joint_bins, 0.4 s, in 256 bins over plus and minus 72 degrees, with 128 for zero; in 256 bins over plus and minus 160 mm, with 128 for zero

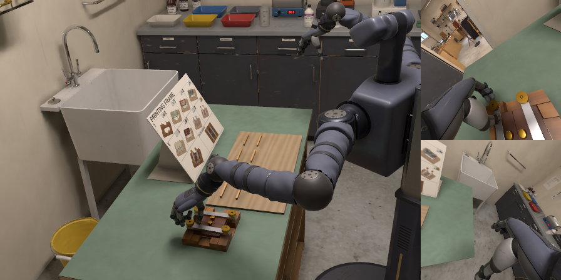R joints 96 54 -63 108 -106 97 -131, 537 -247 293, 0 0 -100, 100 0 0, 96, tips 15 -12 123, 21 106 124, 4 106 125, -13 107 122, -28 104 102. L joints 84 120 -95 118 57 -55 56, 308 618 61, -1 0 -100, -69 -72 0, 33, tips 14 -22 125, 24 -71 125, 7 -70 125, -10 -40 66, -21 -39 60. Torso joints 661. Base. Camera -607 1228 966, 68 -54 -50, -65 -75 -8

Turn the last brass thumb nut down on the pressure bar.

128 128 128 128 128 128 128 255 128 128 128 128 128 128 128 128 128 128 128 128 128 128 128 132 111 126 128 117 80 194 89 128 128 128 128 128 128 128 128 128 128 128 128 128 128 128 127 128 128 128
